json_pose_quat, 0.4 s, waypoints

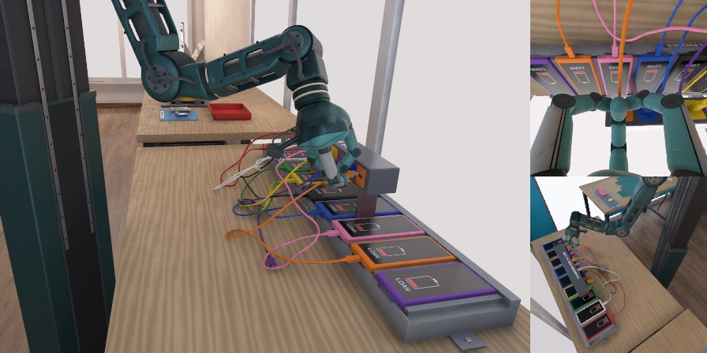R 574 -18 150, 42 29 -86, -8 96 28, 16, tips 0 -13 136, 14 8 137, 17 -10 118. Base. Camera 631 -716 412, -27 89 -36, 95 30 4
{"arm": {"position": [0.574, -0.018, 0.150], "rotation": [0.220, -0.007, 0.964, 0.147], "gripper": 0.016, "thumb": [0.000, -0.013, 0.136], "index": [0.014, 0.008, 0.137], "middle": [0.017, -0.010, 0.118]}, "base": [0.000, 0.000, 0.000]}

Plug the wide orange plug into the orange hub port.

{"arm": {"position": [0.572, -0.011, 0.146], "rotation": [0.191, -0.011, 0.972, 0.133], "gripper": 0.000, "thumb": [0.001, -0.002, 0.128], "index": [-0.006, -0.004, 0.120], "middle": [0.007, -0.004, 0.128]}}
